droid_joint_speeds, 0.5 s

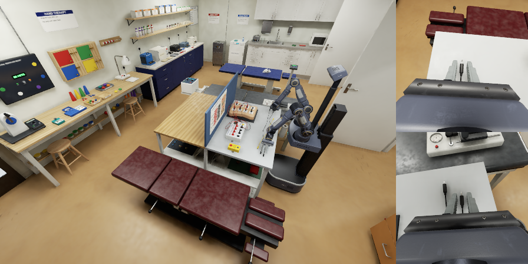R joints -9 39 -12 119 -74 61 -25, 379 -354 53, -5 -70 -71, -100 6 0, 23. L joints 10 32 -18 116 -92 47 -36, 375 504 52, 0 71 -71, 100 0 0, 23. Torso joints 522. Base. Camera 474 1802 1270, 34 -69 -64, -90 -43 -2

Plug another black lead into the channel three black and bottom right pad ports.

[0.03, 0.18, -0.02, -0.04, -0.08, -0.08, 0.14, 0.79, 0.04, 0.17, -0.01, -0.03, -0.13, -0.05, 0.20, 0.79, 0.000, 0.000, 0.000, 0.000]
